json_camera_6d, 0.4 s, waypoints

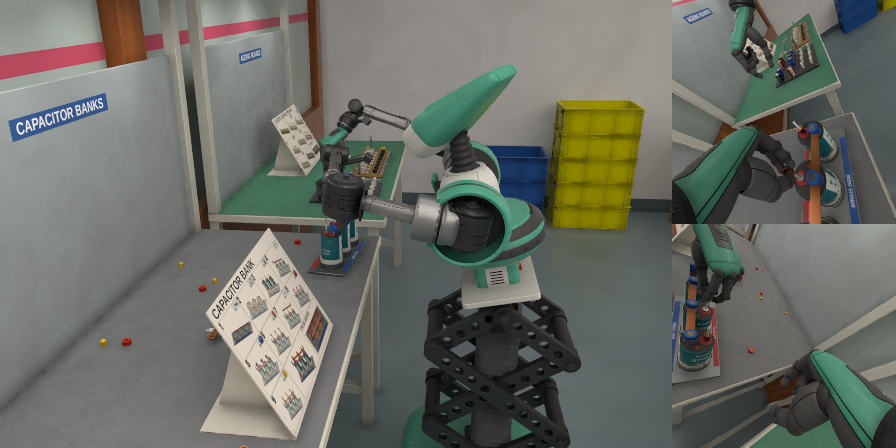R -10 -200 2103, 1 93 36, -87 19 -46, 16, tips 15 25 124, 15 69 125, 6 44 74, -10 40 66, -21 39 59. L -3 -56 1874, 4 93 36, 25 34 -91, 4, tips 15 -36 124, 24 -54 126, 6 -56 126, -10 -43 56, -22 -42 51. Base. Camera 784, -3 -93 -36
{"right": {"position": [-0.010, -0.200, 2.103], "rotation": [0.493, 0.307, -0.814, -0.870, 0.189, -0.456], "gripper": 0.016, "thumb": [0.015, 0.025, 0.124], "index": [0.015, 0.069, 0.125], "middle": [0.006, 0.044, 0.074], "ring": [-0.010, 0.040, 0.066], "little": [-0.021, 0.039, 0.059]}, "left": {"position": [-0.003, -0.056, 1.874], "rotation": [0.968, -0.125, 0.217, 0.247, 0.341, -0.907], "gripper": 0.004, "thumb": [0.015, -0.036, 0.124], "index": [0.024, -0.054, 0.126], "middle": [0.006, -0.056, 0.126], "ring": [-0.010, -0.043, 0.056], "little": [-0.022, -0.042, 0.051]}, "base": [0.000, 0.000, 0.000]}

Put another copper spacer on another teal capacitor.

{"right": {"position": [-0.010, -0.200, 2.102], "rotation": [0.493, 0.307, -0.814, -0.870, 0.189, -0.456], "gripper": 0.016, "thumb": [0.015, 0.025, 0.124], "index": [0.015, 0.069, 0.125], "middle": [0.006, 0.044, 0.074], "ring": [-0.010, 0.040, 0.065], "little": [-0.021, 0.039, 0.059]}, "left": {"position": [-0.003, -0.046, 1.876], "rotation": [0.968, -0.124, 0.217, 0.247, 0.341, -0.907], "gripper": 0.000, "thumb": [0.017, -0.047, 0.121], "index": [0.022, -0.047, 0.123], "middle": [0.006, -0.051, 0.123], "ring": [-0.010, -0.042, 0.056], "little": [-0.021, -0.041, 0.052]}, "base": [0.000, 0.000, 0.000]}
